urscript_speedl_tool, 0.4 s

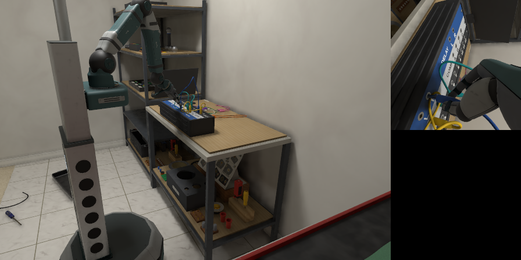R -89 395 1529, 64 77 -2, 0 3 100, 1, tips 19 35 124, 18 57 125, 7 45 62. Base. Camera 1339, 0 35 94, 100 0 0

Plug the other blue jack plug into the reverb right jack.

speedl(in_tool([0.008, 0.001, 0.009, -0.01, 0.00, 0.00]), a=5)
rq_move(255)
set_thumb([0.006, 0.051, -0.040])
set_index([0.014, -0.048, -0.043])
set_middle([0.000, 0.000, 0.003])
set_base([0.000, 0.000, 0.000])
